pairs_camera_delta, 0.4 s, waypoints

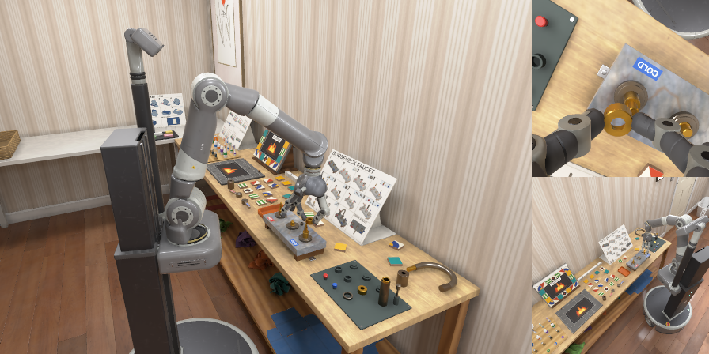R 161 149 1337, -1 92 39, -80 -24 55, 24, tips 0 -27 175, 30 97 176, 0 20 178, -30 95 176. Base. Camera 822, -1 -92 -39

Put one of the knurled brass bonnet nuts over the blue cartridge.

position x=-9 y=-5 z=+18 rotation rx=+0.5 ry=-14.6 rz=-5.8 grip=-14 thumb thumb_x=+0 thumb_y=+9 thumb_z=-3 index index_x=+0 index_y=+0 index_z=+0 middle middle_x=+0 middle_y=-13 middle_z=-5 ring ring_x=+0 ring_y=+0 ring_z=+0 | base forward=+0 left=+0 turn_left=+0.0
